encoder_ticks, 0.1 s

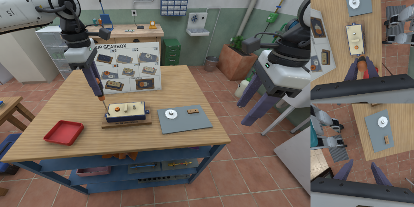R joints 103 58 -83 110 -77 105 -20, 409 -270 1089, 0 0 -100, 96 -27 0, 71. L joints 113 40 -104 83 -72 93 142, 517 239 1082, 0 0 -100, -98 -17 0, 29. Torso joints 397. Camera 151 3 1369, 71 2 -70, 3 -100 0
3225,2706,1107,3301,1177,3243,1825,71,3339,2502,863,2997,1224,3109,3662,29,397

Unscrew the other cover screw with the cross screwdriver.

3225,2706,1107,3300,1177,3243,1825,71,3339,2502,862,2998,1224,3108,3664,0,397
